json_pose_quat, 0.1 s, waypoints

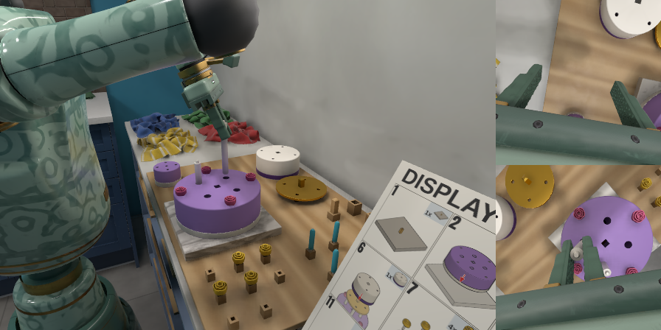R 419 -70 214, 36 -16 -92, -41 -91 0, 13. L 447 190 192, 34 3 -94, 9 -100 0, 91. Base. Camera 256 -721 431, 29 87 -40, 95 -32 -1
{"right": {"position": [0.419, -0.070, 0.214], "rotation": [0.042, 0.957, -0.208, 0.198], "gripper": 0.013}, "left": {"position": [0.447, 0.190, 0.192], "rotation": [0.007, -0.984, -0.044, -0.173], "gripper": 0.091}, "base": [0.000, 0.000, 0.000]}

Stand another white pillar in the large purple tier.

{"right": {"position": [0.419, -0.070, 0.212], "rotation": [0.042, 0.957, -0.208, 0.197], "gripper": 0.000}, "left": {"position": [0.447, 0.191, 0.192]}}
